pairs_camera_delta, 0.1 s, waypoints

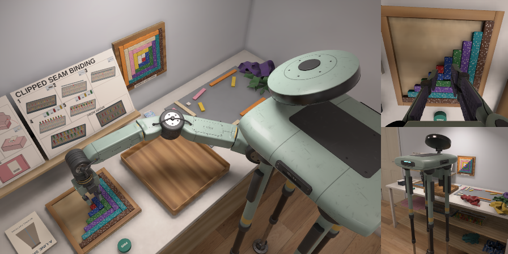R -390 284 1259, -2 67 74, 71 -51 49, 29. Base. Camera 1203, 2 -67 -74

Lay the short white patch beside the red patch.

position x=+50 y=-75 z=+20 rotation rx=+0.3 ry=-7.1 rz=-8.0 | base forward=+0 left=+0 turn_left=+0.0
